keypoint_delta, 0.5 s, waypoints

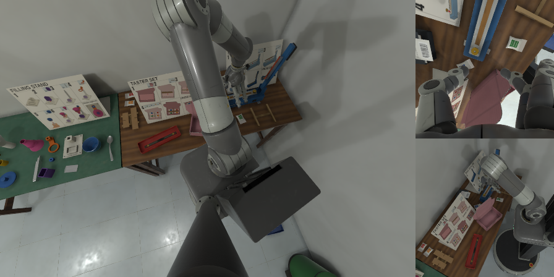R 147 709 599, 0 100 1, 54 1 -84, 68, tips 0 -47 176, 30 116 165, 0 45 178, -30 125 157. Camera 912, 0 93 36, 100 0 0

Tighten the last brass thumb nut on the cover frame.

R510402420497500500502498493t500499500i500506495m500501500r500499501
